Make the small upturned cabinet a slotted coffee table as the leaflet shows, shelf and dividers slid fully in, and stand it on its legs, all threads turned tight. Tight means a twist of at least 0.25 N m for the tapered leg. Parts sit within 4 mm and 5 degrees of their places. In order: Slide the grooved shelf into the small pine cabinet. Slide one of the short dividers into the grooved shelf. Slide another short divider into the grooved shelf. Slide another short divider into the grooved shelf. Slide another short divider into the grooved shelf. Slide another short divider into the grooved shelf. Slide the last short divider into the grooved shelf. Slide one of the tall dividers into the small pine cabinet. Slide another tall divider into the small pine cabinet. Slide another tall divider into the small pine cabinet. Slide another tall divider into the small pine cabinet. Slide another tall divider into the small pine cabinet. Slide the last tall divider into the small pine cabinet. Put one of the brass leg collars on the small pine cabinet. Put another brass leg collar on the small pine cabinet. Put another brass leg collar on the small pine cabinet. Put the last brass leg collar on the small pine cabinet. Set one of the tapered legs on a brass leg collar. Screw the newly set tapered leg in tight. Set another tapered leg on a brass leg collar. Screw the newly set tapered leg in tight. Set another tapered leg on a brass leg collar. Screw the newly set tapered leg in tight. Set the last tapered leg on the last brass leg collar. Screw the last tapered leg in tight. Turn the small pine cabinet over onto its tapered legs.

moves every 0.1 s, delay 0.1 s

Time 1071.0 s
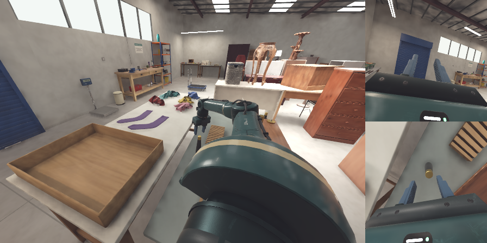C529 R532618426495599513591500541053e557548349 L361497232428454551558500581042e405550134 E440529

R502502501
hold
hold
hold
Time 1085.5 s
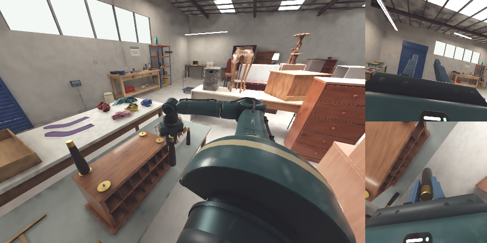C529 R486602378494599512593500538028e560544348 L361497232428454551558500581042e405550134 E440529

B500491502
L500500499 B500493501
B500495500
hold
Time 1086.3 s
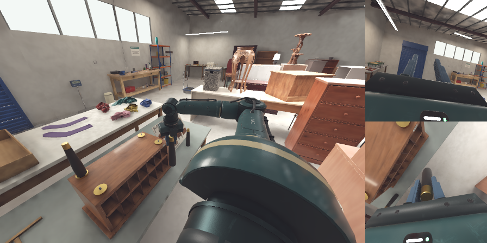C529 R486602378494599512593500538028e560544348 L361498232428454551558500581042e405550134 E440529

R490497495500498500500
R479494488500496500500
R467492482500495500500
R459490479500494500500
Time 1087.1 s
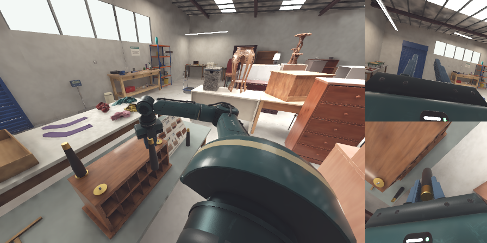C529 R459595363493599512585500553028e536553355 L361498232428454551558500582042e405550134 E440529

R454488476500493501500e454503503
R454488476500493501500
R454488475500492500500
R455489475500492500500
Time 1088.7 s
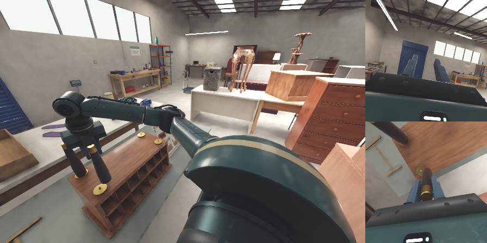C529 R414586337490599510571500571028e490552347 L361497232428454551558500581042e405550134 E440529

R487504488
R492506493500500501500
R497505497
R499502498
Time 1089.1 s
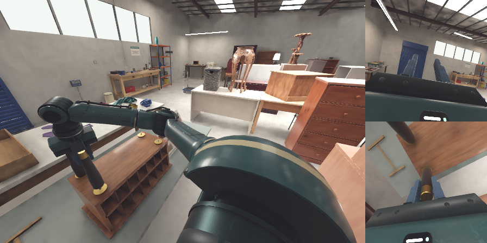C529 R410588333489599510571500571028e486553345 L361497232428454551558500581042e405550134 E440529

hold
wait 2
R500500500
R500502500
R501504499
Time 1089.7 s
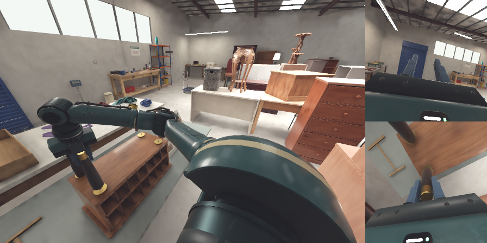C529 R410589333489599510571500571028e486553344 L361497232428454551558500581042e405550134 E440529

R501504499
R500504500
R500504500e502498501
R500505500
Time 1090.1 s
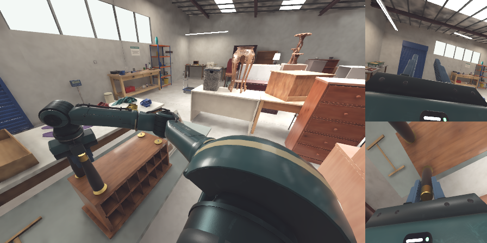C529 R410591333489599510571500571028e486554345 L361497232428454551558500581042e405550134 E440529

R500504500
R500505500
R500505500
R500505500
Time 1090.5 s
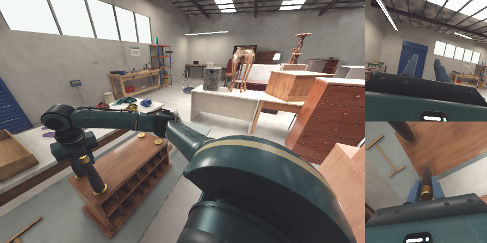C529 R410593333489599511571500571028e487555345 L361498232428454551558500581042e405550134 E440529

R501505498
R501499498
hold
hold
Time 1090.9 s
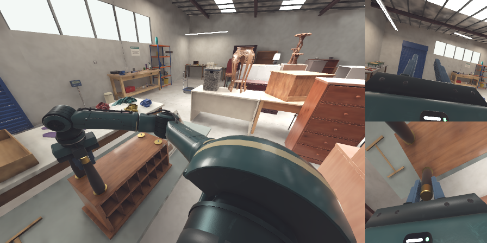C529 R410594334489599511571500570028e487555345 L361498232428454551558500581042e405550134 E440529

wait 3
R501497497
R501496497
R501495497
hold
hold
R501499499500500500500
hold
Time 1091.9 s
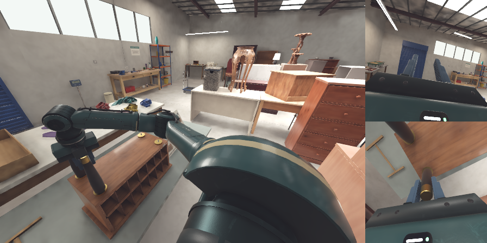C529 R410594334489599511571500570028e487555345 L361497232428454551558500581042e406550134 E440529

hold
hold
R500499500
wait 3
R500500500500500500510
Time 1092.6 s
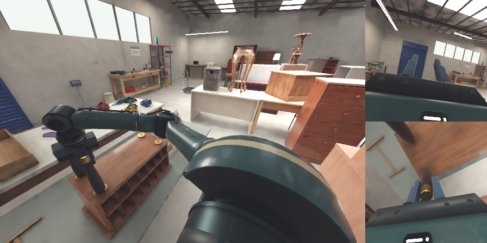C529 R410594334489599511571500570028e487555345 L361498232428454551558500581042e405550134 E440529

hold
hold
hold
R501499499
R502497497498500498500
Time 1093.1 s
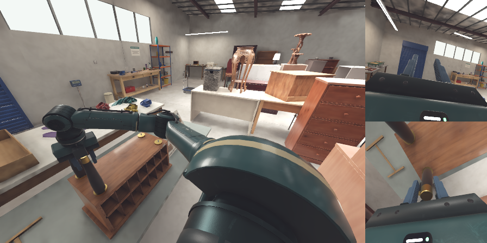C529 R410594334489599511571500570038e487555345 L361497232428454551558500581042e405550134 E440529

R502495497495500496500
R502496497494500494500
R502497498494500494500
R502498498495500496500
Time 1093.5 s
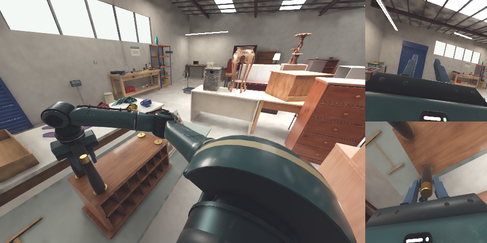C529 R411592332495600504571501570038e484554343 L361497232428454551558500581042e405550134 E440529

R502499499496500497500
hold
hold
R499499500500500500462
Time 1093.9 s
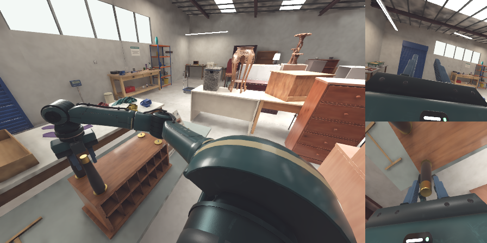C529 R411592332499600499571501570038e484554343 L361497232428454551558500581042e405550134 E440529

hold
R500500500
hold
hold
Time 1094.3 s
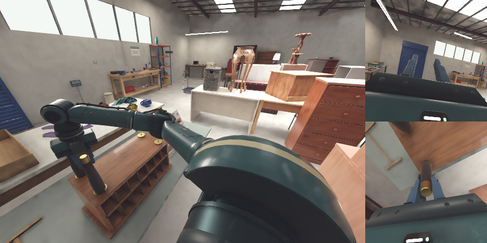C529 R411592332499600499571501570027e483554343 L361497232428454551558500581042e405550134 E440529

R500500499500513500500
R500500499500533500500
R500500499500546500500
R500500499500550500500e501501500
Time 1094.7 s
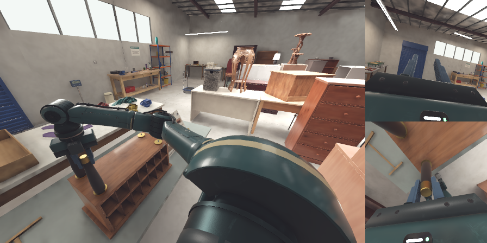C529 R411592332499600500590501544026e483555342 L361497232428454551558500581042e405550134 E440529

R500500499500550500500e502494502
R500500499500550500500
R500500499500550500500e500499500
R500500499500550500500
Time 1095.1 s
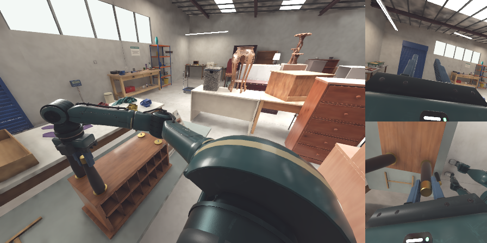C529 R411592332499600500595501470026e484554343 L361497232428454551558500581042e405550134 E440529

R500500499500550500500
R499500499500550500500
R499500499500537500500
R500500499500517501500
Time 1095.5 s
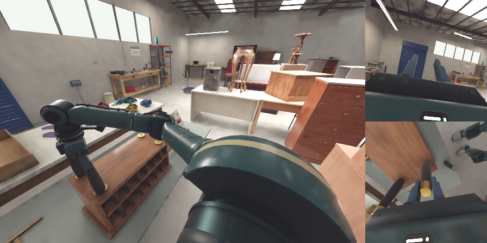C529 R411592332499600500552500414026e483556342 L361498232428454551558500581042e405550134 E440529

hold
hold
R499500500500496500512
R499500500500477500500e500496501
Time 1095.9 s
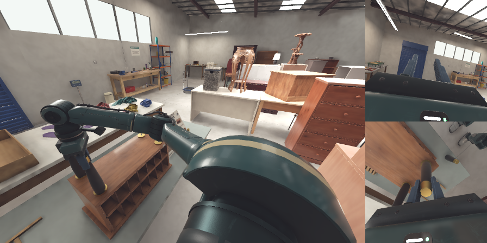C529 R411592332499600500545500411026e483556342 L361498232428454551558500581042e405550134 E440529

R500500499500456500500
R501500500500447500500
R500500501500445500500e502494502
R500500501500445500500
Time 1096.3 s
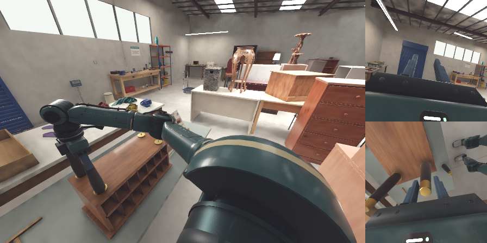C529 R411592332499600500589501455038e484554343 L361497232428454551558500581042e405550134 E440529

R500500500500445500500
R500501500500445500500
R500500500500445500500
R500500500500445500500e500494501
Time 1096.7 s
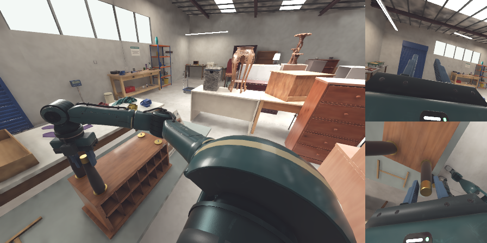C529 R411592332499600500593501536038e484553343 L361497232428454551558500581042e405550134 E440529

R500500500500445500500
R500500500500445500500
R500500500500446500500
R500500501500445500500
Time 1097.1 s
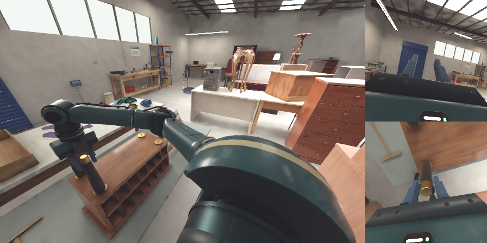C529 R411592332499600499537501593038e484552344 L361498232428454551558500581042e405550134 E440529

R500500500501445500500e501495501
R500500500501445500500
R500499500500445500500
R500500500500446500500
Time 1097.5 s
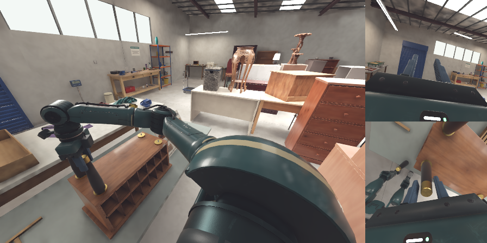C529 R411592332499600500457500590038e484550344 L361498232428454551558500581042e405550134 E440529

R500500500500445500500
R500500500500445500500e501494501
R500500500500445500500
R500500500500445500500
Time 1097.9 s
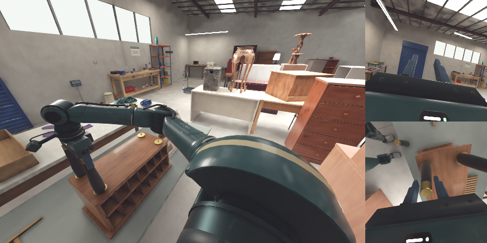C529 R411592332499600499405499530038e485549344 L361498232428454551558500581042e405550134 E440529

R500500500500445500500
R500500500500445500500
R500500500500445500500
R500500500500445501500e500495501
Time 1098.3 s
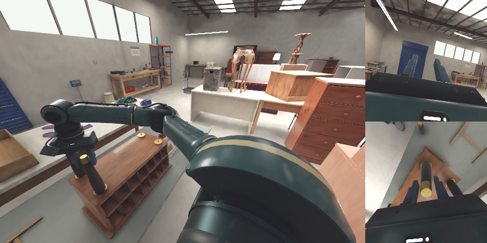C529 R411592332499600499413499450038e484549344 L361498232428454551558500581042e405550134 E440529

R500500500500445501500
R500500500501445500500
R500500500500448500500
R500500500500468500500
